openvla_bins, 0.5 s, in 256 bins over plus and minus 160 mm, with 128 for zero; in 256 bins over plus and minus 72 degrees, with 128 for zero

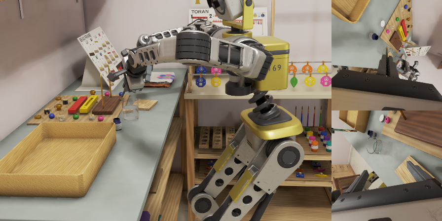R -105 -109 1914, -5 90 -43, -53 34 78, 107. L -137 -83 1603, -28 40 87, -28 -90 33, 5. Base. Camera 591, -4 -95 -31

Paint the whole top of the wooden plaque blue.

136 136 167 130 99 150 248 128 128 128 128 128 128 0 128 128 128
